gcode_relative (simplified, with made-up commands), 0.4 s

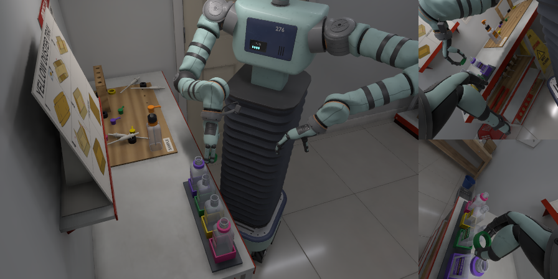R 515 -5 206, -1 -1 -100, 95 30 -1, 32, tips 12 14 104, 17 60 105, 3 59 106. L 337 211 182, 0 0 -100, -50 87 0, 81, tips 13 10 103, 18 -89 104, 3 -90 105. Base. Camera 1149 305 879, -68 -34 -65, -46 89 1

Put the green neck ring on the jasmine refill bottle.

T1 G91 G1 X51.1 Y12.8 Z0.7 A0.1 B-0.2 C-1.6 S17.4
